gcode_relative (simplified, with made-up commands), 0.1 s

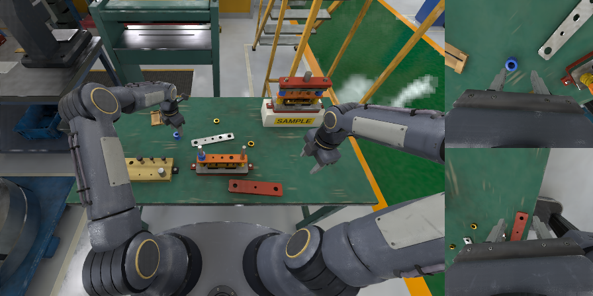R 363 -300 202, 0 0 -100, -97 -24 0, 60. L 603 214 81, 0 0 -100, -71 -71 0, 52. Base. Head 0 56. Camera 44 0 765, 56 0 -83, 0 -100 0

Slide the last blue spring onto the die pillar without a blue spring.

T2 G91 G1 X3.3 Y3.2 Z-3.9
